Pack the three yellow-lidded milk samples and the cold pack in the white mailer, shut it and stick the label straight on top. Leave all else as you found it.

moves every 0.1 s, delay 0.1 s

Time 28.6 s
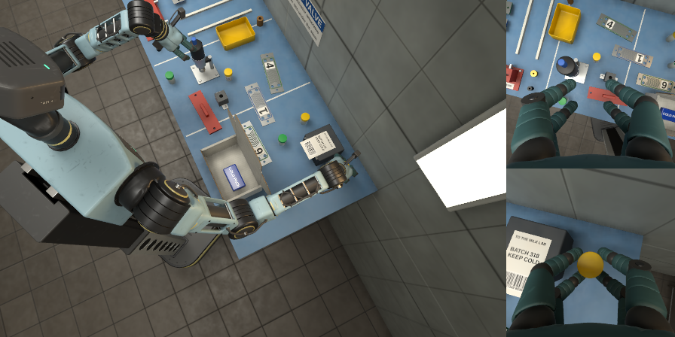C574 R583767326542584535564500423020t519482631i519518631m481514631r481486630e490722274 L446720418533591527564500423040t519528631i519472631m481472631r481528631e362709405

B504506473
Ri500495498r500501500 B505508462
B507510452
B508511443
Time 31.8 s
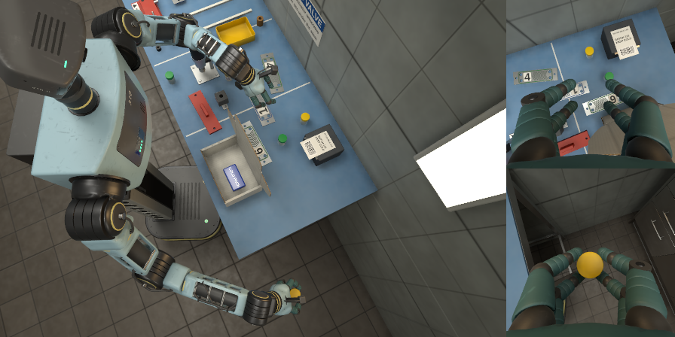C574 R531763224554584508517499401019t519482631i519517630m481513631r481486631e429727242 L512731380547588508517500401040t519528631i519472631m481472631r481528631e442713430

R472491548501474500500 L474528528502475496500
R471490549501474500500 L474527528502475496500
R470490549501474500500 L474527528502475496500e466510500
R470490549501474500500 L474527528502475496500e463516492
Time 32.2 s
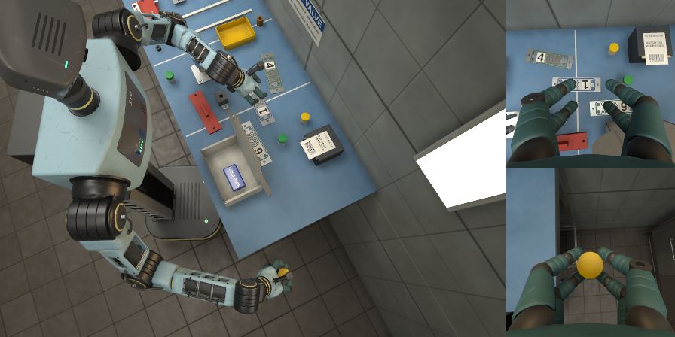C574 R522760239550584523543499410019t519482631i519517630m481513631r481486631e421727242 L504740389547585522544500410040t519528631i519472631m481472631r481528631e431715433

R471491549501474501500 L474528528503475497500e459521483
R471491549500474501500 L474528528503475497500e458521478
R472491549500474501500 L474528528504475497500e457520473
R471492549501475500500 L473528528504475497500e458519470
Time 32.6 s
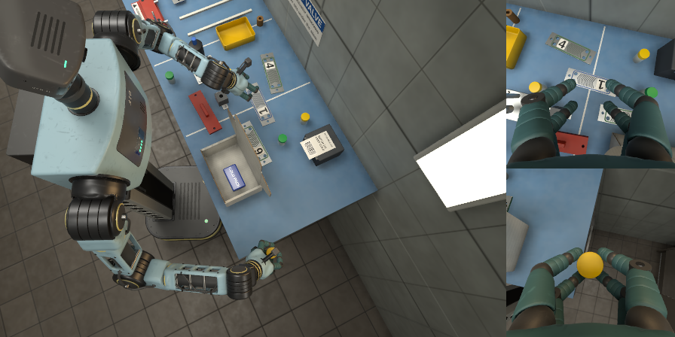C574 R513758255541584535567499426019t519482631i519517630m481513631r481486631e416727242 L496749399542583537567499425040t519528631i519472631m481472631r481528631e417721427

R471492550501475500500 L473528529504475497500e459517466
R471494552501475500500 L473528529504475498500e462516463
R472495553501474500500 L474528529504475498500e465513459
R473497554501474501500 L474528528505474499500e470512456
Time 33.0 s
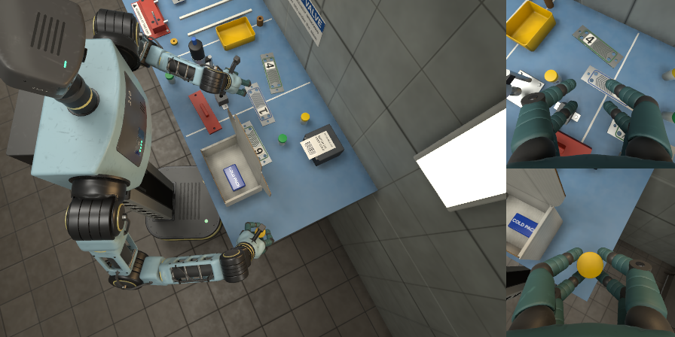C574 R504756272530584545584499446019t519482631i519517630m481513631r481486631e414727242 L488758408532581550584499446040t519528631i519472631m481472631r481528631e404726417

R473499555501474501500 L474528528505474499500e474509455
R473500556501474501500 L474528528505475499500e479508451
R473502557501474500500 L475527527505476499500e483507446
R473503559500474500500 L478524524504479499500e489506447
